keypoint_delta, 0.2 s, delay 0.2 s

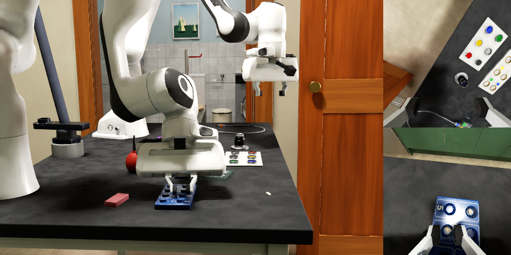R -29 304 943, 1 78 -63, -100 0 -1, 20. L 252 146 1435, -3 100 -9, -89 -7 -46, 80. Camera 334, 0 18 98, 100 2 0

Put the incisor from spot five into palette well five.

R505487506493502500493502504 L500500500
